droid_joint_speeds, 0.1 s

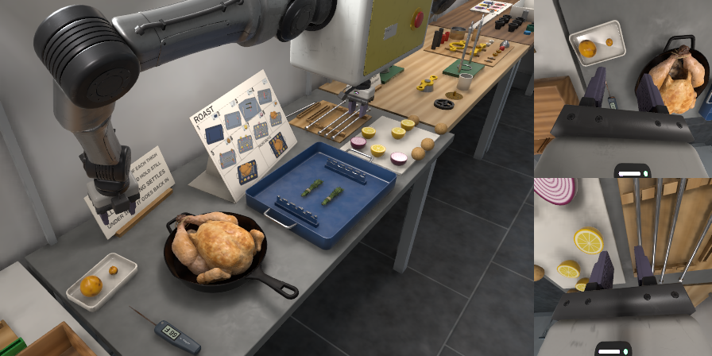R joints 12 73 -70 101 49 -42 -50, 242 -464 101, 0 0 -100, 100 6 0, 35. L joints 19 95 -77 112 48 -19 34, 266 533 230, 30 -6 -95, -22 -98 0, 50. Torso joints 583. Base. Camera -490 858 875, 54 -60 -60, -74 -67 0

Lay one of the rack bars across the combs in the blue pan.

[0.08, 0.02, 0.01, -0.24, 0.34, 0.08, -0.39, 0.63, 0.00, 0.00, 0.00, 0.00, 0.00, 0.00, 0.00, 0.47, 0.000, 0.000, 0.000, 0.00]
